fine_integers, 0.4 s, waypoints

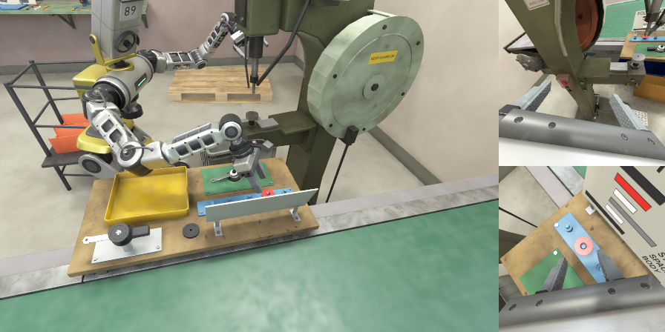R 619 -404 865, 45 -7 -89, -16 -99 0, 56. L 563 257 1062, 68 -55 -48, -73 -54 -42, 110. Base. Camera 597 -983 1426, -2 76 -65, 100 6 4
61885,-40412,86511,30119,-2380,7287,5641,56333,25669,106167,21770,-14604,15545,11000,0,0,0

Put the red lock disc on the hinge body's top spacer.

62863,-41220,86602,29943,-3152,7224,5641,56326,25672,106168,21761,-14605,15545,11000,-6,-4,-2
